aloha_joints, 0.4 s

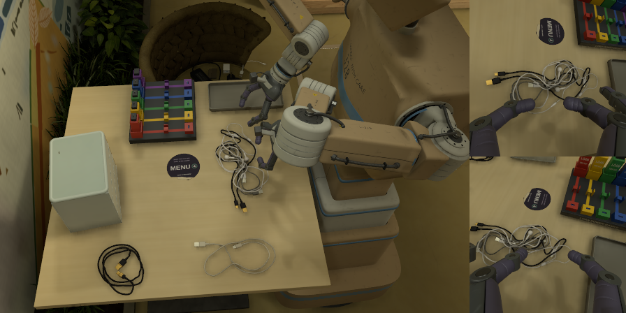R joints 110 -3 -113 137 -84 -33 -49, 354 -101 131, 57 11 -81, 19 -98 0, 59, tips 0 -38 146, 0 38 146. L joints 107 1 -110 128 -69 -30 -54, 344 38 120, 44 -25 -86, -4 -97 26, 37, tips 0 29 131, 0 -24 131. Torso joints 446. Base. Camera 510 737 1124, -8 -57 -82, -99 13 1
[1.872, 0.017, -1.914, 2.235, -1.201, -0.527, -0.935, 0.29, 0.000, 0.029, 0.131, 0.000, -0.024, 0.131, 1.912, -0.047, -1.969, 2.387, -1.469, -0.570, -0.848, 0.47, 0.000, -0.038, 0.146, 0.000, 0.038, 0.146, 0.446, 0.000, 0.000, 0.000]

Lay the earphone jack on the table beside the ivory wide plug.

[1.777, 0.048, -1.874, 2.139, -1.184, -0.465, -0.547, 0.15, 0.000, 0.023, 0.129, 0.000, -0.014, 0.129, 1.913, -0.051, -1.969, 2.390, -1.470, -0.570, -0.842, 0.48, 0.000, -0.038, 0.146, 0.000, 0.038, 0.146, 0.446, 0.000, 0.000, 0.000]
